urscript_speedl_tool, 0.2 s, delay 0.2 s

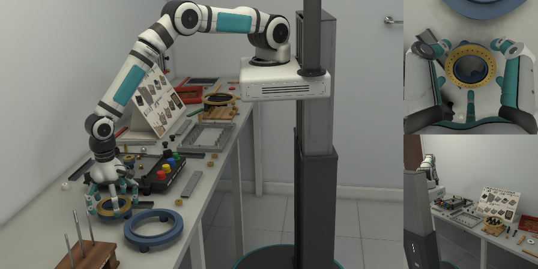R -331 684 1193, 0 100 0, -100 0 -3, 121, tips 0 -68 147, 65 -21 147, 40 55 147, -40 55 147, -65 -21 147. Base. Camera 735, -3 37 93, 100 8 0

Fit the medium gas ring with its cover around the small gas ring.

speedl(in_tool([-0.001, -0.003, 0.019, 0.00, 0.00, 0.00]), a=5)
rq_move(77)
set_thumb([0.000, 0.034, 0.000])
set_index([-0.026, 0.006, 0.000])
set_middle([-0.018, -0.021, 0.000])
set_ring([0.018, -0.029, 0.000])
set_little([0.029, 0.012, 0.000])
set_base([0.000, 0.000, 0.00])
